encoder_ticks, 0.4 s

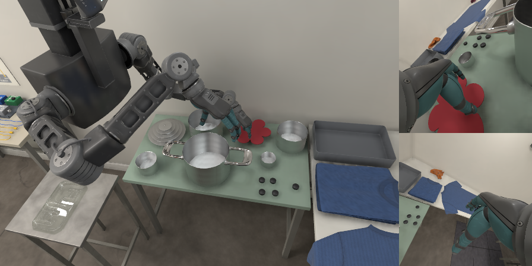R joints 93 22 -68 90 -122 96 -120, 602 -41 617, 0 0 -100, 100 0 0, 96, tips 15 -12 123, 21 106 124, 4 106 125, -13 107 122. L joints -1 19 15 81 42 -55 -41, 488 437 91, 0 0 -100, -97 26 0, 54, tips 15 0 124, 15 -93 125, 6 -44 74, -10 -40 66. Torso joints 556. Base. Camera 873 -535 1171, -40 58 -71, 87 48 -11
3102,2304,1270,3071,664,3139,678,96,15,-12,123,21,106,124,4,106,125,-13,107,122,2033,2270,2222,2967,2529,1424,1585,54,15,0,124,15,-93,125,6,-44,74,-10,-40,66,556,0,0,2048

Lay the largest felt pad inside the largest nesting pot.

3102,2304,1270,3071,664,3139,678,96,15,-12,123,21,106,124,4,106,125,-13,107,122,2046,2266,2216,2913,2548,1459,1549,53,15,1,125,15,-93,126,6,-44,74,-10,-40,66,556,0,0,2048
